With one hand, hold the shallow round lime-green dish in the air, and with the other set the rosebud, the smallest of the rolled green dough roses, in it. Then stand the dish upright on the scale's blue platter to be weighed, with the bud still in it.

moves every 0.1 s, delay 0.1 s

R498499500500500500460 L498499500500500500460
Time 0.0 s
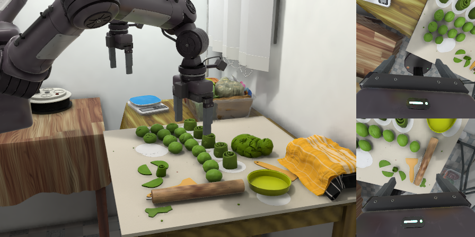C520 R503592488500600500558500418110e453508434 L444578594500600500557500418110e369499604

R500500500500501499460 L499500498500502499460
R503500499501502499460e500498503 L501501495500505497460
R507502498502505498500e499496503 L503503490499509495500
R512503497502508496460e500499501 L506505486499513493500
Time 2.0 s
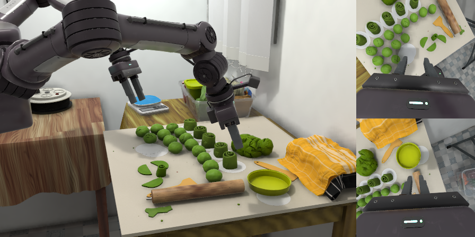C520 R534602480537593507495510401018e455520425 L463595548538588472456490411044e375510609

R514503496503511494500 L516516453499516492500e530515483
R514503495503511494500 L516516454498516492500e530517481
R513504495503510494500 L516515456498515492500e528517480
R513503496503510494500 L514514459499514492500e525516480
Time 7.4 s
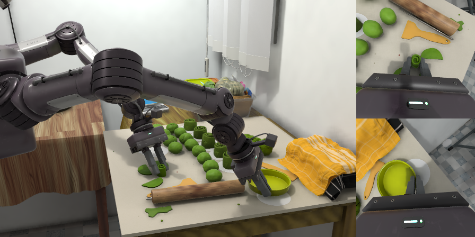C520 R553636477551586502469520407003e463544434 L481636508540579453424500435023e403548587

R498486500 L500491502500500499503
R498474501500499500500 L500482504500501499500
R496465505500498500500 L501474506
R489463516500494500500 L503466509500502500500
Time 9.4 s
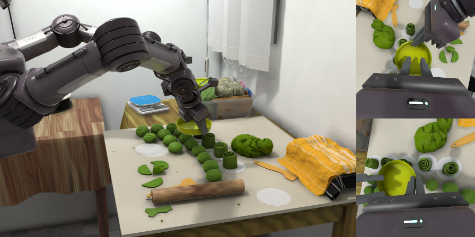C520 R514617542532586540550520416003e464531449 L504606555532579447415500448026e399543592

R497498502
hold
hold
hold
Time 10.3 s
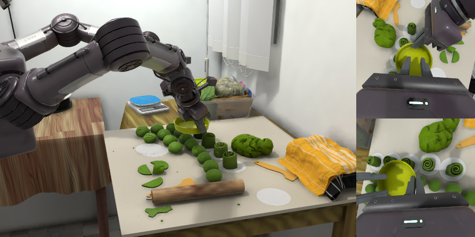C520 R514617544531586540552520417003e464531450 L503607554535578449417501445026e397541594

L464499477498484499500e476489524
L463500475498483499500e478491520
L465504473497483499500e485495513
L469508471497483499500e493497505
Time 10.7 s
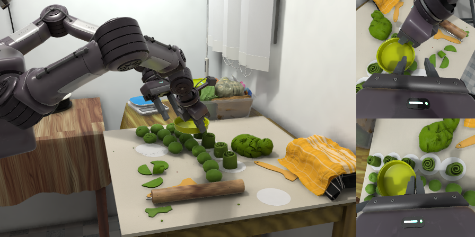C520 R513617544531586540552520417003e464531450 L488607545547577456432499427048e386534605

L474512470498482500500
L478515468498482500500
L481519466497483499500
L484522465497483499500e524506475
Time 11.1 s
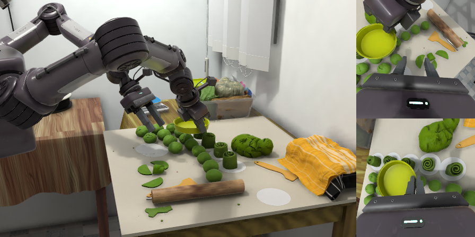C520 R513617544531586540552520417003e464531450 L477612532558575468454497411048e386534604

L487523467498483499500
L489521469498485499500
L491515477498489500500
L494509487499493500500e513511485
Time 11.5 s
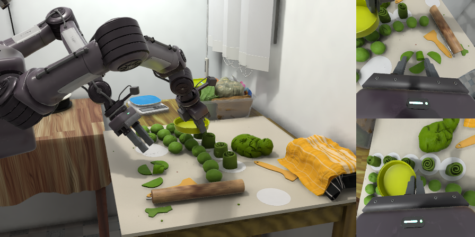C520 R513617544531586540552520417003e464531450 L471622518566573480477494403048e396537592

L497503495500496500500e507509494
hold
hold
hold
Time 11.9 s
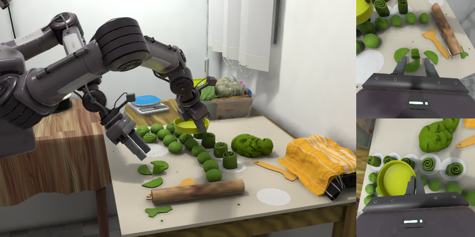C520 R513617544531586540552520417003e464531450 L470624514567573485484493401048e400540588

L502502499
L505507499e505514502
L510513498e508524502
L514517498e509529501
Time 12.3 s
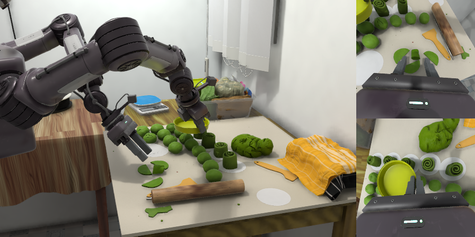C520 R513617544531586540552520417003e464531450 L471626514567573485484494401048e401542588

L515517497e508529500
L513515497
L509510497
L505506498
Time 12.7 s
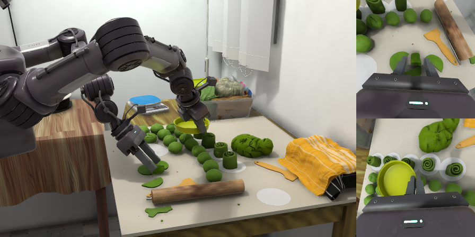C520 R514617544531586540552520417003e464531450 L478633512566573485484493401048e404553588

hold
L500500501
hold
L499499500499500499479
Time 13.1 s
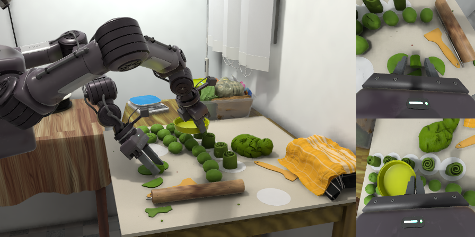C520 R513617544531586540552520417003e464531450 L480635512566573485484494401048e405555586

hold
L498499500500500500500
hold
L499499500
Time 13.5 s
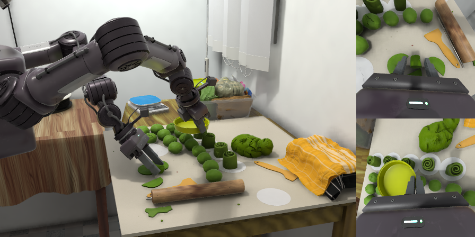C520 R513617544531586540552520417003e464531450 L480635512567573484484493402045e405555587

hold
hold
hold
L497494500500502500500
L495487501500504500500
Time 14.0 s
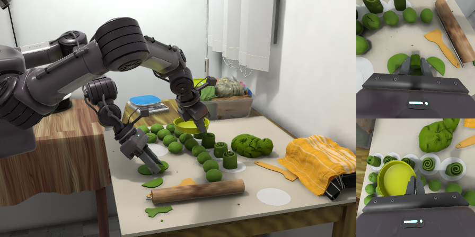C520 R513617544531586540552520417003e464531450 L480635512567573484484493402027e405555587

L493477503501507499500
L492469507501511499500e486481519
L494466517501514499500e479479527
L497467527501515499500
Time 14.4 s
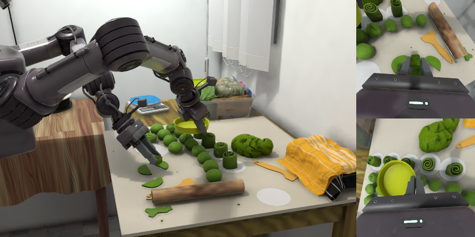C520 R513617544531586540552520417003e464531450 L478626513565572478474494404027e401549593

L501470534501516499500
L504473538501516500500
L508477539501516500500
L513480537501517499500e484497515
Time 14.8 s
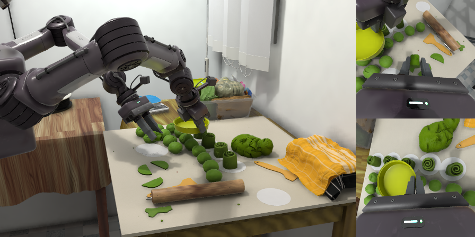C520 R513617544531586540552520417003e464531450 L478613527559573464452496413027e389544607

L519486536501517499500e493497505
L525490534501516499500
L530494531501516499500
L533498528501516499500
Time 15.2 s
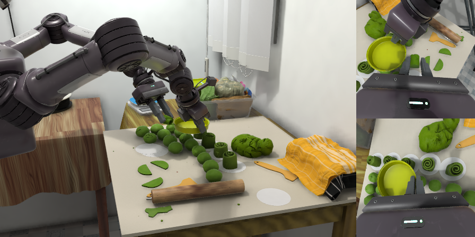C520 R513617544531586540552520417003e464532450 L487607543549572452431498427027e385542610

L531500524501514499500
L527500520501512499500
L519499514501508499500
L511499509501505500500
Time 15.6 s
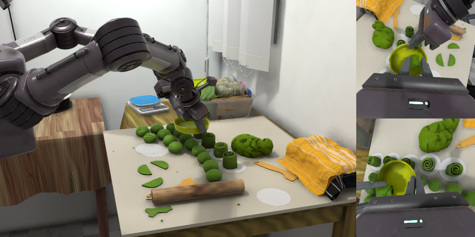C520 R514617544531586540552520417003e464532450 L502607554538573443417500444027e395546601

hold
hold
L498499501
hold
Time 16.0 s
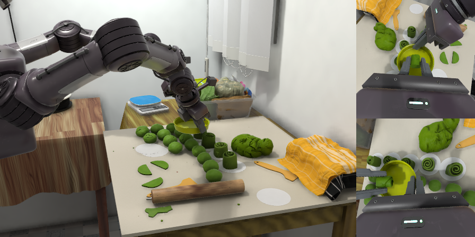C520 R513617544531586540552520417003e464531450 L505607556535573442414500448027e398547596

hold
L499503499500500499500
L498507499
L497512499
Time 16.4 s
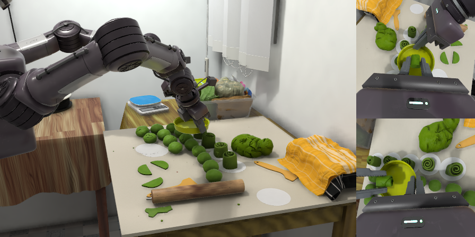C520 R513617544531586540552520417003e464531450 L505607556536573442414500448027e398548596

L497515498
L498513498
L498507499500500500512
L498503500
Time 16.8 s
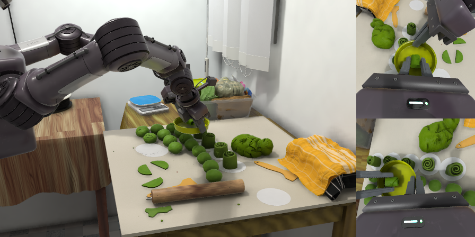C520 R513617544531586540552520417003e464531450 L505613555536573442414500448027e399551597

hold
hold
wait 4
L497499500
hold
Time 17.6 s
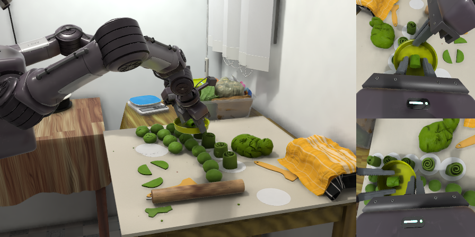C520 R513617544531586540552520417003e464531450 L505614555536573442414500448039e399551597

hold
hold
L498494500
L498488500
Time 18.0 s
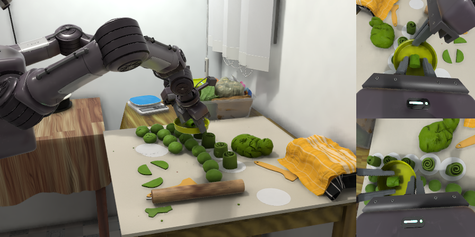C520 R513617544531586540552520417003e464531450 L504614555535573442414500448039e399551597

L495480498502500499500
L492475495504501499479
L485483490509502498500e493475497
L478496485514503497500
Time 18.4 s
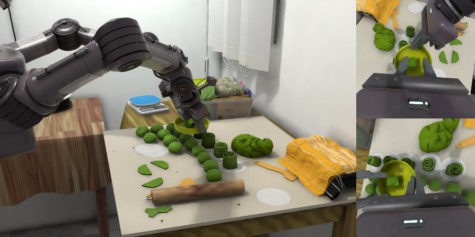C520 R513617544531586540552520417003e464531450 L503605554536575445414504449039e397546597

L476505484516503497500
L478510486515502497500
L486516491510502498500
L494520497
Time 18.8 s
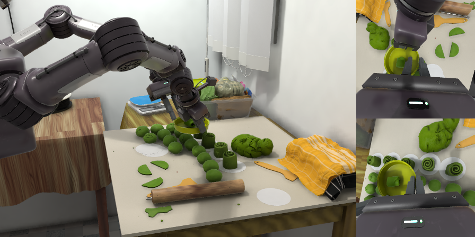C520 R513617544531586540552520417003e464531450 L493608547538584461413519455018e393535597

L498518500
L499511500
L498504500
hold
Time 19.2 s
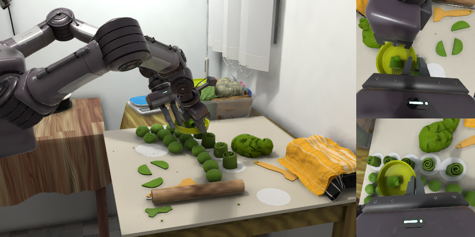C520 R514617544531586540552520417003e464531450 L493615547538584462412519456018e394537597

hold
L499499500500500500482
hold
hold
